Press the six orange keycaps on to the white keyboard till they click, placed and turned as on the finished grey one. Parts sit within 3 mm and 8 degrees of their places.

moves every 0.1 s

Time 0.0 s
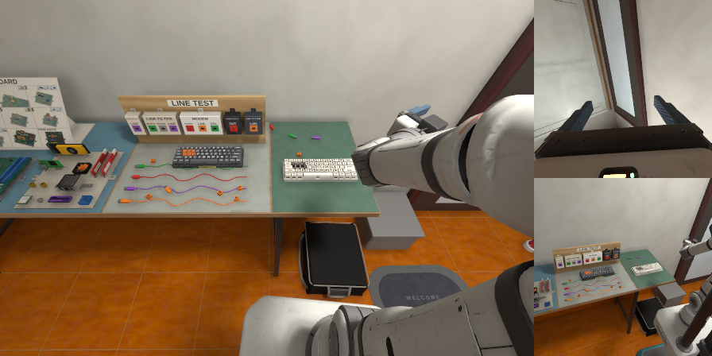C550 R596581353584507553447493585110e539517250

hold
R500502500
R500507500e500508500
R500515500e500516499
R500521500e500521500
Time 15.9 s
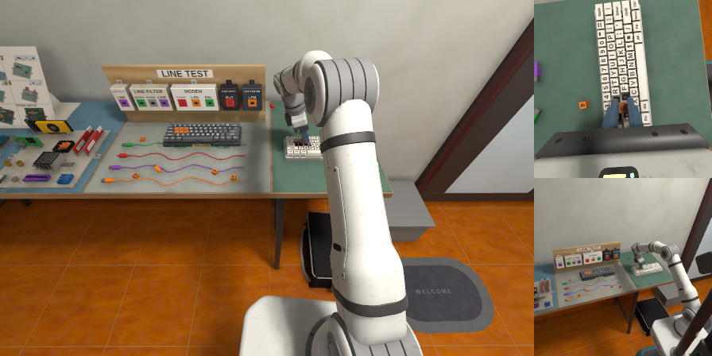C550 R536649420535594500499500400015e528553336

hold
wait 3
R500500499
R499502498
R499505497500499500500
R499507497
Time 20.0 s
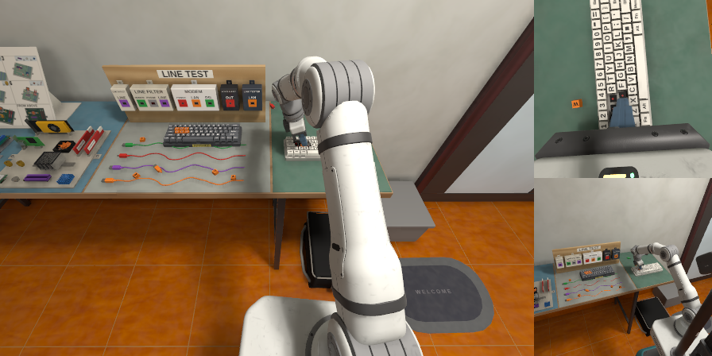C550 R535654419535594500500501400000e527555338

R503514500
hold
hold
R503508500
R503502500
R502490500
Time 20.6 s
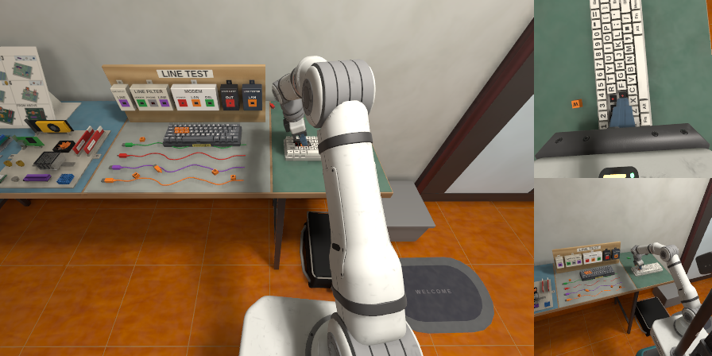C550 R535654419535594500500500400000e528555337

R498478499500499500500
R486474495501496500500
R474479491500492499527
R460489486500487499500
R448496483500484500500
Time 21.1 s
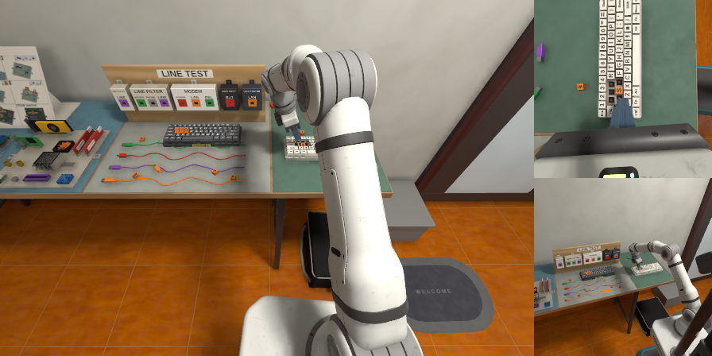C550 R528644416536593503509500400000e523548330

R442499480500483500500
R442500480500482500500
R442500480500482500500
R442499481500483500500
R441500481499483500500
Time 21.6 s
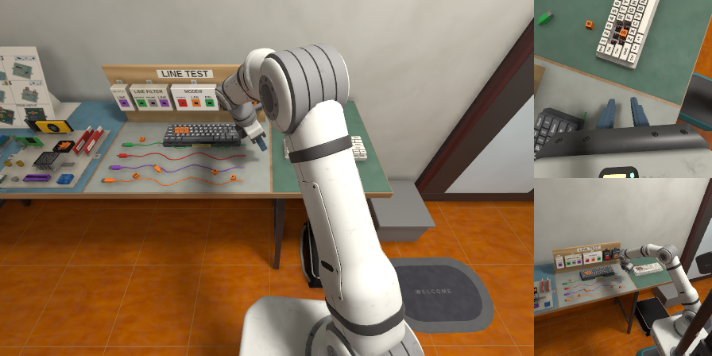C550 R493644405533593516544500410027e510544321

R441501481500482500500
R442505481500482501500
R444509481500483501500
R452514484500485500500
R462516487500489500500
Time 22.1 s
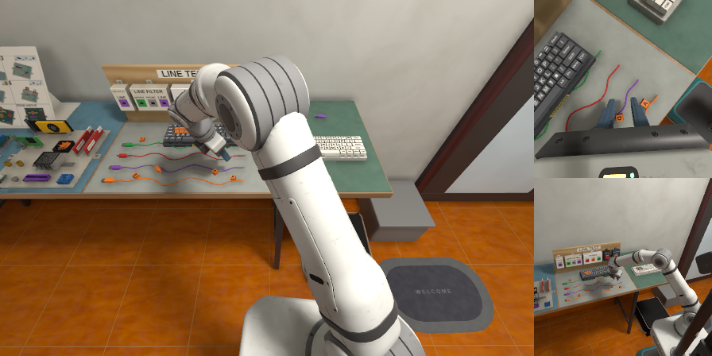C550 R465647395527593525568500427027e497546315

R477512492500493500500
R489506496500496500500
R496502499
hold
R500500500
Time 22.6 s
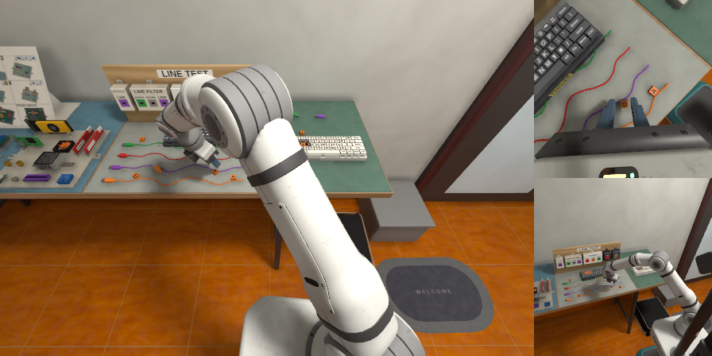C550 R456651392524593527575500434027e493548315

hold
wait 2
R501504500
R501509499499499501500
R501515499
R501518500500499500500
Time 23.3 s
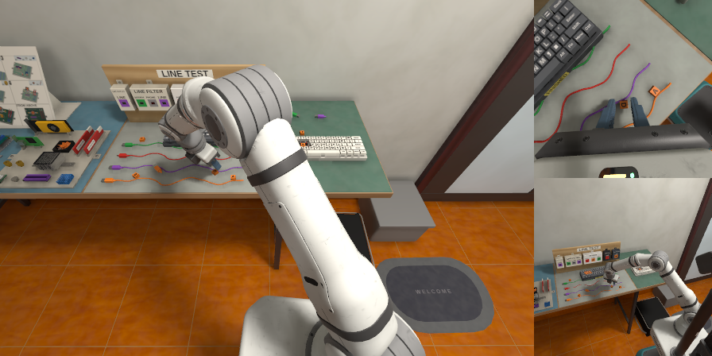C550 R456655392523593527575500434027e493549316

R500515500
R500509500
R500503500
hold
R500500500500500500486
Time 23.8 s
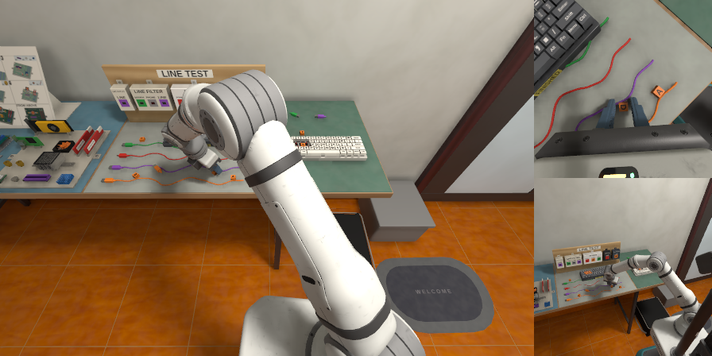C550 R456659392524593527576500435027e491551317

hold
hold
hold
hold
hold
R501493500500500500497
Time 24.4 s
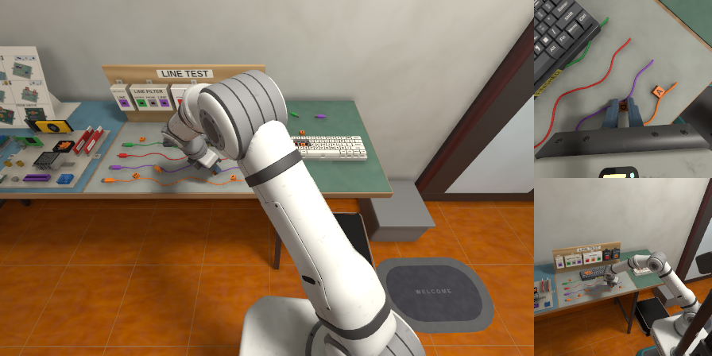C550 R456659392524593527576500435015e491551317

R502485500500498500500
R509475503500493500500
R518468506500486500500
R527468510500479500500
R533474512500474500500
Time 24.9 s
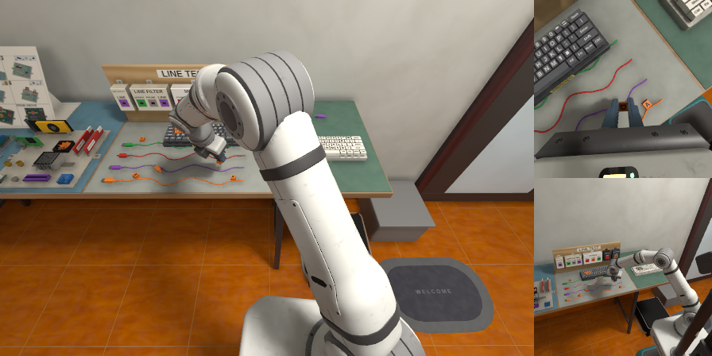C550 R463646395517593531587500451015e500542313

R535484513500471500500
R535492514500470500500
R535498513500470499500
R535500513500470499500
R536500512500470500500
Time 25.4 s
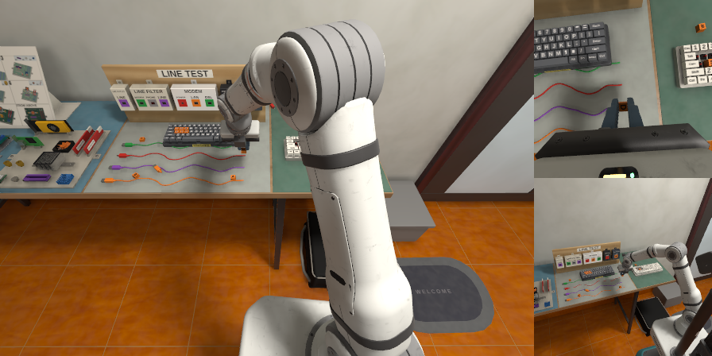C550 R482642402498593536600500504015e516534311

R536500512501470500500
R535500512501470499500
R535499512500470499500
R535500512500470499500
R536500512500470499500
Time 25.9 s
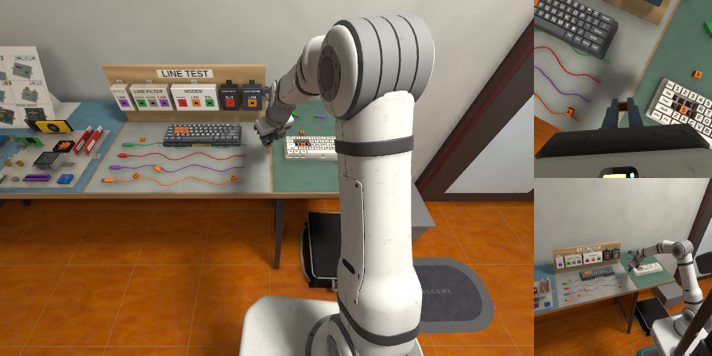C550 R502642409480593530583500557015e529534315

R536500511500470500500
R536500511500470500500
R536500511501470499500
R536501510501470499500
R536504510500470500500
